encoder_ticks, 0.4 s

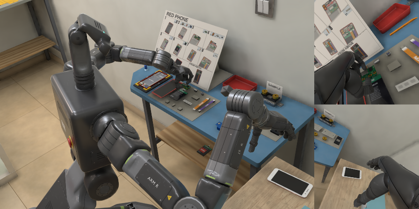R joints 51 77 -9 112 78 -94 24, 430 -425 247, 0 0 -100, 100 0 0, 96, tips 15 -12 123, 21 106 124, 4 106 125, -13 107 122, -28 104 102. L joints 73 53 -75 114 40 -82 76, 520 237 33, 1 0 -100, -97 -26 -1, 13, tips 17 -27 107, 18 -65 108, 6 -45 64, -10 -41 58, -21 -41 52. Torso joints 224. Base. Camera -128 -988 993, 30 74 -60, 88 -45 -12
2633,2929,1943,3322,2939,979,2315,96,15,-12,123,21,106,124,4,106,125,-13,107,122,-28,104,102,2881,2650,1199,3343,2501,1114,2908,13,17,-27,107,18,-65,108,6,-45,64,-10,-41,58,-21,-41,52,224,0,0,2048

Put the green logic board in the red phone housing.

2633,2929,1943,3322,2939,979,2315,96,15,-12,123,21,106,124,4,106,125,-13,107,122,-28,104,102,2860,2828,1206,3357,2548,1253,2822,0,17,-30,105,19,-61,107,6,-45,64,-10,-41,57,-21,-41,52,224,0,0,2048
